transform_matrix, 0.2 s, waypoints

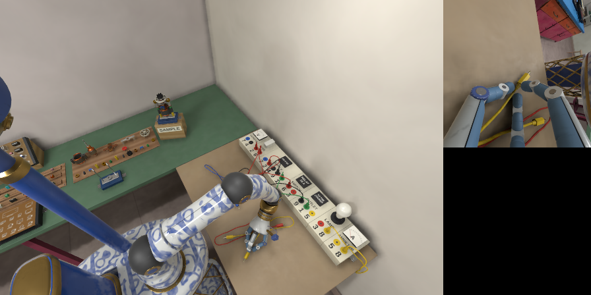R 391 -61 18, -66 -35 -66, -70 61 37, 14, tips 0 -14 145, 14 8 146, -13 8 147. Base. Camera 233 -305 1052, 24 60 -76, 88 -47 -10
matrix: -0.269 -0.701 -0.660 0.391 -0.712 0.606 -0.354 -0.061 0.648 0.375 -0.663 0.018; gripper: 0.014; thumb: 0.000 -0.014 0.145; index: 0.014 0.008 0.146; middle: -0.013 0.008 0.147
base: 0.000 0.000 0.000

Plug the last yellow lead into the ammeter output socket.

matrix: -0.270 -0.701 -0.660 0.390 -0.714 0.605 -0.352 -0.061 0.646 0.376 -0.664 0.014; gripper: 0.008; thumb: 0.000 -0.012 0.146; index: 0.010 0.006 0.146; middle: -0.009 0.005 0.147
